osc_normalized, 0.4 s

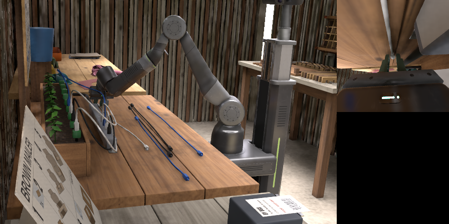R 587 -348 817, 8 -70 -71, 99 11 0, 18. Base. Camera 843 1543 1275, -30 -92 -25, -95 30 5

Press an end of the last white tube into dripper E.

[-0.001, 0.006, 0.062, 0.021, 0.008, -0.014, 1.00, 0.000, 0.000, 0.000]
